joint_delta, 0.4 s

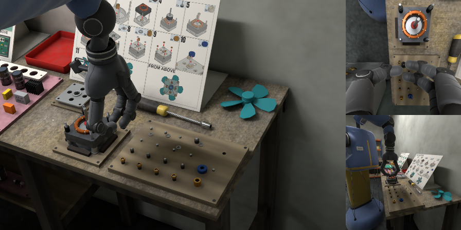R joints 115 27 -113 114 -71 16 121, 684 -73 91, 0 -1 -100, 59 81 -1, 1, tips 0 -13 159, 15 13 161, -15 9 159. Torso joints 576. Camera 787 -917 766, 2 79 -62, 99 -9 -7

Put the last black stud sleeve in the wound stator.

R524495501554517510778499t500503498i500496498m500500500
